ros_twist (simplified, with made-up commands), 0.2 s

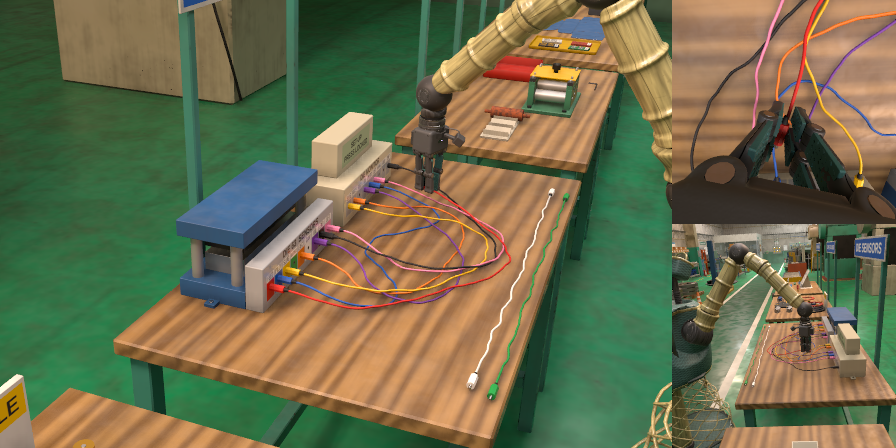R 504 -675 932, 0 0 -100, 88 48 0, 14. Base. Camera 1402 1054 1715, -32 -85 -42, -94 35 2

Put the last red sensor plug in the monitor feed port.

twist: {linear: {x: 0.241, y: -0.027, z: -0.005}, angular: {x: -0.01, y: 0.00, z: 0.93}}
gripper: {position: 0.000}
cmd_vel: {linear: {x: 0.000, y: 0.000}, angular: {z: 0.00}}
